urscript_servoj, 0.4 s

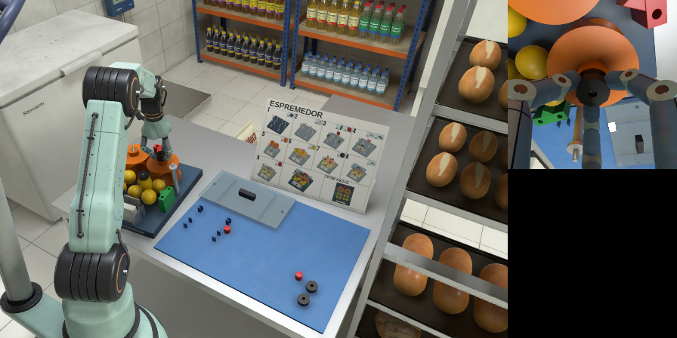R joints -29 31 86 -6 55 74, 469 266 148, 0 0 -100, 75 -66 0, 27, tips 0 -22 146, 19 11 146, -19 10 146. Torso joints 221. Base. Camera -308 -531 1022, 65 37 -66, 50 -87 1
servoj([-0.5050, 0.5390, 1.4947, -0.1020, 0.9617, 1.2833])
rq_move(206)
set_thumb([0.000, -0.022, 0.146])
set_index([0.019, 0.011, 0.146])
set_middle([-0.019, 0.010, 0.146])
set_torso([0.221])
set_base([0.000, 0.000, 0.0000])

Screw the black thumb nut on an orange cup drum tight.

servoj([-0.5035, 0.5384, 1.4956, -0.1012, 0.9553, 2.1703])
rq_move(233)
set_thumb([0.000, -0.014, 0.144])
set_index([0.011, 0.008, 0.143])
set_middle([-0.011, 0.007, 0.143])
set_base([0.000, 0.000, -0.0001])
